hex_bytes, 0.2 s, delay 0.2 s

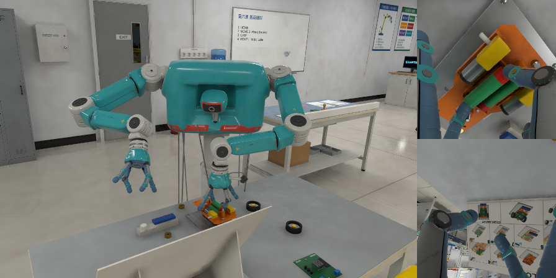R -221 449 891, 3 78 -62, 88 -32 -36, 32, tips 0 -23 123, 96 0 109, 0 23 123, -92 0 112. L 51 569 1025, 0 100 0, 55 0 -83, 57, tips 0 34 122, 83 0 119, 0 -37 123, -84 0 118. Base. Camera 1498, 1 30 95, 100 -2 0

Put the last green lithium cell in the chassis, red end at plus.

83A7E482183A8517D5BD380080080080080080080080080080080080080A8077FF8208007FFAA580089B8667F28008088007278C0800800800800800800
